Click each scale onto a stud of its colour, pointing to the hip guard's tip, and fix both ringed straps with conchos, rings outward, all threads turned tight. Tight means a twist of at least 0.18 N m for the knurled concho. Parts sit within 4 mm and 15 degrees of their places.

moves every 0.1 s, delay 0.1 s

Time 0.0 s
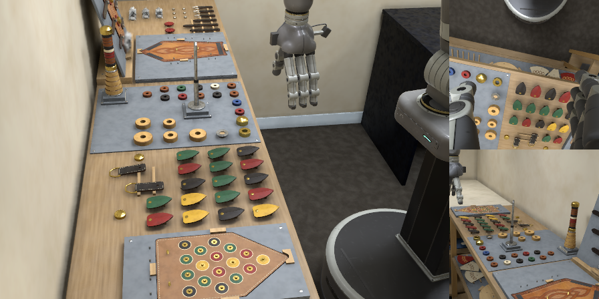C536 R545661547500600500530500405152t500408676i530590678m500590678r470590678e640567559

hold
Ri500503499r500503499
Ri500513494r500513494
Ri500520490r500520490
Ri500528483r500528483
Ri500521485r500521485
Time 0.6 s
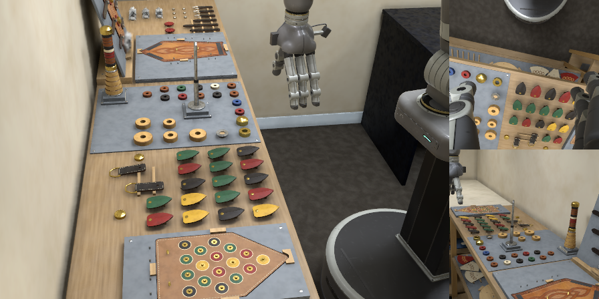C536 R545661547500600500530500405152t500408676i530611668m500590678r470611668e640567559

Ri500511491r500511491
Ri500505496r500505496
hold
Ri500505496r500505496
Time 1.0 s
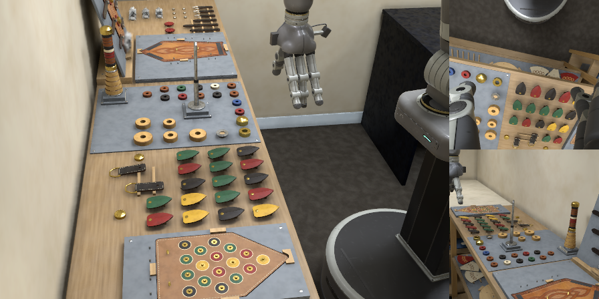C536 R545661547500600500530500405152t500407676i530620661m500590678r470620661e640567559

R500498500i500505496r500505496
R500493500e500493500
R500487500e500486500
R500481500e500481500
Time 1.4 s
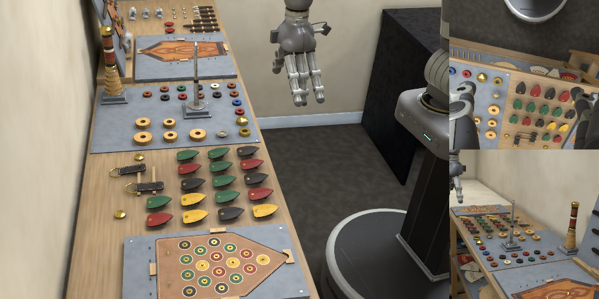C536 R545658547500600500530500405152t500407676i530623659m500590678r470623659e640564559

R500477500e501480500
R500475500e501479500
R500476500e501479500
R500479500e500479500
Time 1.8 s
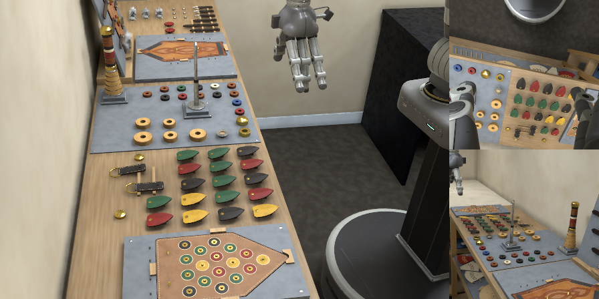C536 R545648547500600500530500405152t500407676i530623659m500590678r470623659e640555559

R500480500e500479500
R500480500e500479500
R500480500e500479500
R500479501e500479500
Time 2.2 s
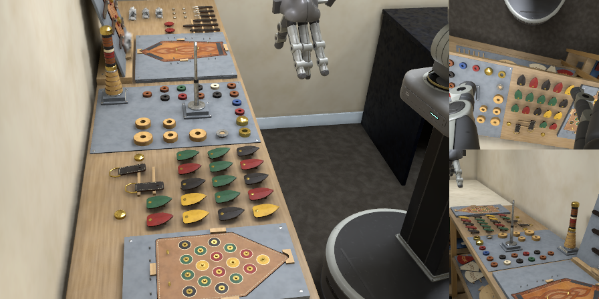C536 R545639547500600500530500405152t500407676i530623659m500590678r470623659e640545559

R500480501e500479500
R500479500e500479500
R500479499e500479500
R500479500e500479500
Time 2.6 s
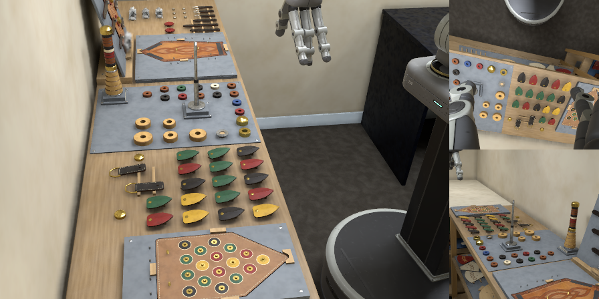C536 R545629547500600500530500405152t500407676i530623659m500590678r470623659e640536559

R500483500e499480500
R500488500e498482499
R500494500e499490499
hold
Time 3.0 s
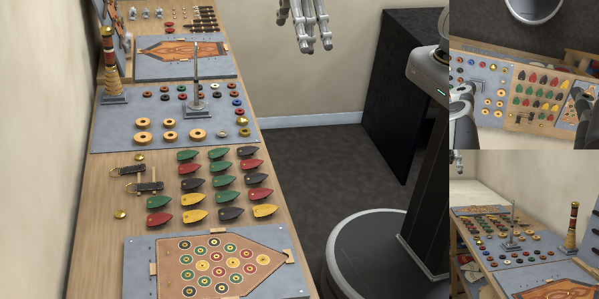C536 R545624547500600500530500405152t500407676i530623659m500590678r470623659e640529558

hold
hold
hold
hold
B505500501
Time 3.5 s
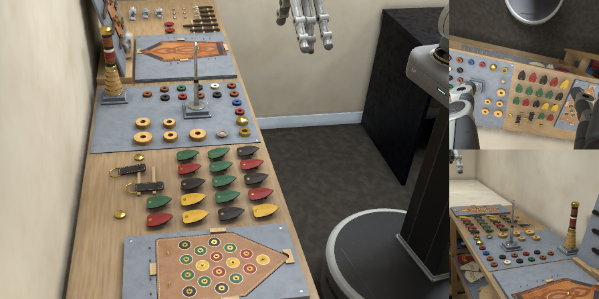C536 R545624547500600500530500405152t500407676i530623659m500590678r470623659e640529558

B515500502
B528500504
B540500506
B549500507
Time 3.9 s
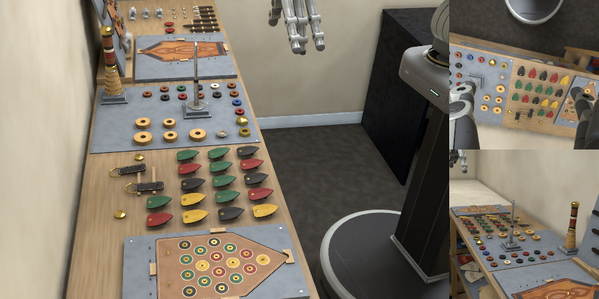C536 R535624542500600500531500405152t500407676i530623659m500590678r470623659e630529555

B556500508
B561501509
B563501510
B562501508
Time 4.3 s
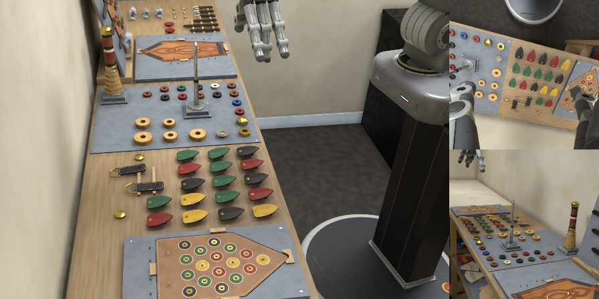C536 R511624530500600500534500406152t500407676i530623659m500590678r470623659e605529545

B558500507
B552500507
B543500507
B533500506
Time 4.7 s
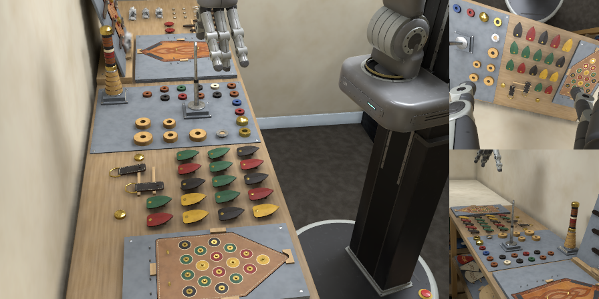C536 R489624519500600500535500406152t500407676i530623659m500590678r470623659e584529537

B521500503
hold
hold
hold
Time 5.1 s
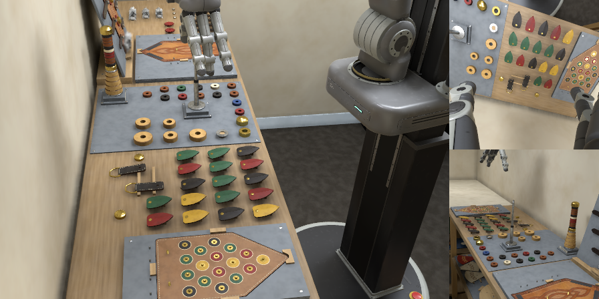C536 R485624517500600500536500407152t500407676i530623659m500590678r470623659e579529535

hold
hold
hold
hold
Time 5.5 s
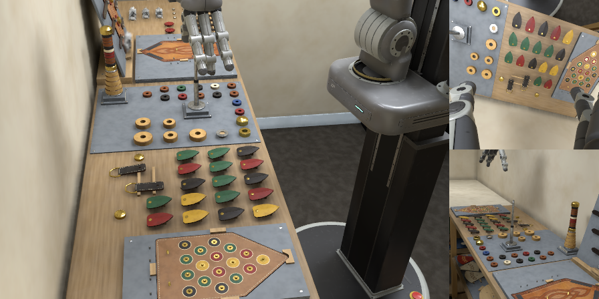C536 R485624517500600500536500407152t500407676i530623659m500590678r470623659e579529535

hold
hold
R504509496500508500500t500508500m500492500
R508517493500516499500t500512500m500488500
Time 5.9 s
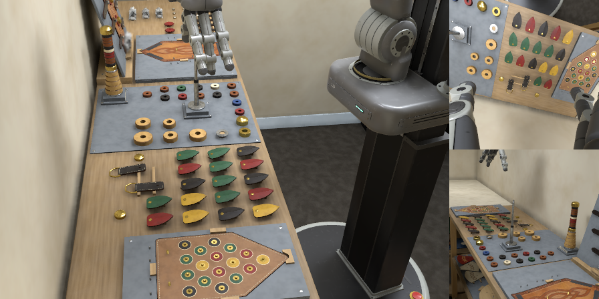C536 R486625516500600500531500405152t500409676i530623659m500588679r470623659e579529535

R509521491501519499500t500511500m500489500
R508521491501520499500t500509499m500490499
R509521491501521499500t500507499m500489499
R509521491501522499500t500507500m500489500
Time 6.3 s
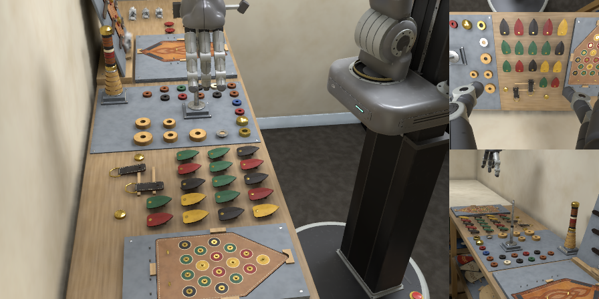C536 R490634512502600501501501400126t500423676i530623659m500572678r470623659e578530533

R509521491501523499500t500507500m500488500
R509521492501525499500t500507500m500488500
R509520491501526499500t500508500m500488500
R509520491501526499500t500508499m500488500
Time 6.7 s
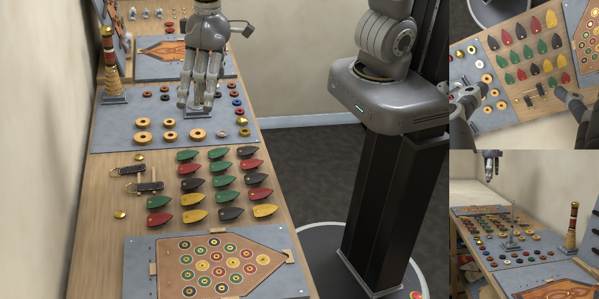C536 R494644508504600502464503407104t500430676i530623659m500558678r470623659e576530530

R509521491501527499500t500508500m500488499
R509521491502528499500t500509500m500488494
R508520491502528499500t500510500m500488488
R509521491502528499500t500510500m500487484
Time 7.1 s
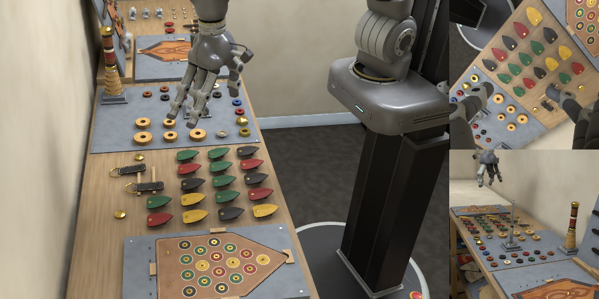C536 R497653504507600502429507430078t500440676i530623659m500541672r470623659e573532526

R509521492503529499500t500510500m500489488
R509520491503529499500t500509499m500497494
R509521491503529499500t500511492m500498498
R509521491503529500500t500512487
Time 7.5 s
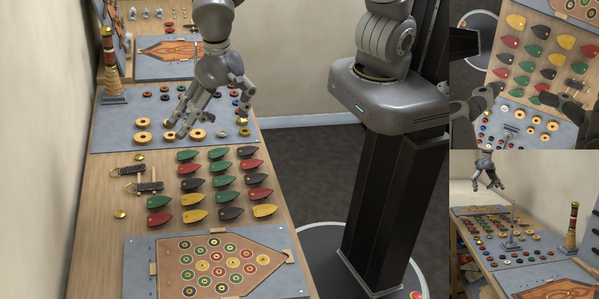C536 R501662501510599503406511469057t500452674i530623659m500532660r470623659e570534521

R509521491503529500500t500512484m500498500
R509520491504529500500t500510490m500499500
R509520491504529499500t500508500i500500499m500488496r500500499e496508480
R509520490504528499500t500495504i500502498m500499500r500502498
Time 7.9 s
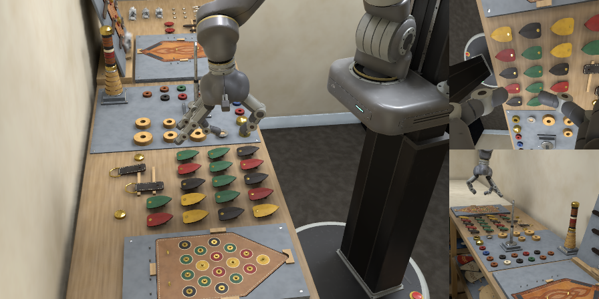C536 R505672497513599504402512514040t500466660i530622659m500529659r470622659e567537514

R510520490504528500500t500498498m500502501
R510519490504528500500t500500496
R511519490504527500500t500503496
R511519489504526500500t500503498i500503498m500493497r500503498
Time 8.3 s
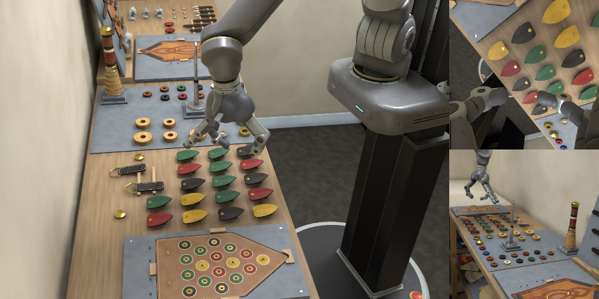C536 R510680492515599505417510554042t500465659i530622660m500530660r470622660e566541505

R511518489505525500500t500511496i500499501m500480491r500499501
R512517489505524500500t500503499i500502498m500499500r500502498
R513517487504523500500t500499500i500502498m500508503r500502498
R513516487504523500500
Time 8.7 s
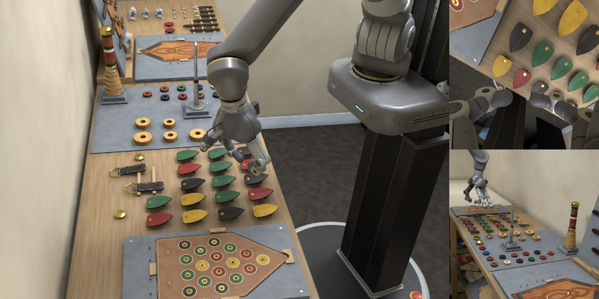C536 R515688487518598506443505582031t500470657i530622659m500524658r470622659e566545497

R513515487504521500500i500503497r500503497
R513515487504520501500t500499500i500504496r500504496
R514514487504519501500
R513512487503516500500
